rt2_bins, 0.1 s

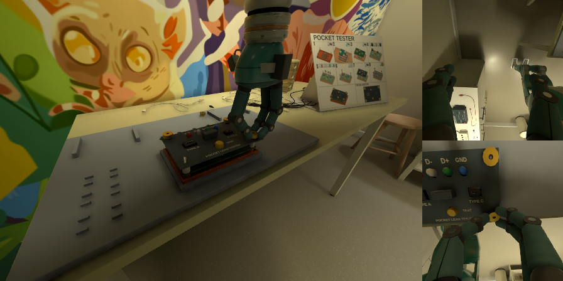R 356 -252 72, -1 -4 -100, -1 -100 4, 8, tips 0 -13 144, 12 13 146, -12 12 145. L 338 506 386, 0 0 -100, 0 -100 0, 126, tips 0 75 145, 12 -74 147, -12 -74 147. Base. Head -31 31. Camera 175 -47 208, 73 -44 -51, -52 -86 0

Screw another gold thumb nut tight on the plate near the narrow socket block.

0 128 128 128 128 127 86 255 128 129 128 128 128 128 128 128 128 128 128 128 128 128 128 0 128 128 128 128 128 128 128 128 128 128 128 128 128 128
